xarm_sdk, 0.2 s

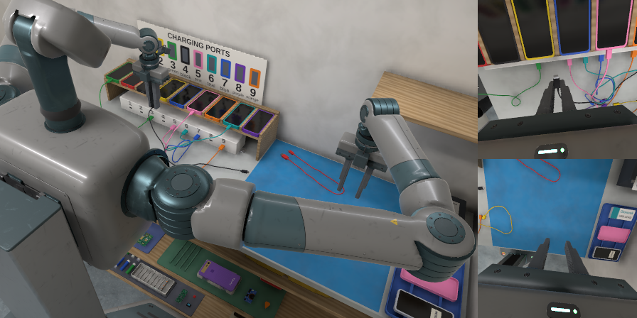R 499 -489 1098, 0 0 -100, -1 -100 0, 40. L 643 303 995, -1 0 -100, 2 -100 0, 15. Base. Camera -280 -501 1839, 66 31 -68, 47 -88 6
right.set_servo_cartesian([498.6, -488.7, 1097.6, 179.8, 0.1, -0.3])
right.set_gripper_position(264)
left.set_servo_cartesian([642.8, 302.8, 994.8, 179.8, 0.6, 1.1])
left.set_gripper_position(99)
base.move(0.0, 0.0, 0.0)

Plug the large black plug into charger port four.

right.set_servo_cartesian([499.4, -489.0, 1097.6, 179.8, 0.1, -0.3])
left.set_servo_cartesian([652.9, 308.5, 932.0, 179.8, 0.2, -0.4])
left.set_gripper_position(53)
base.move(0.2, 0.0, 0.0)
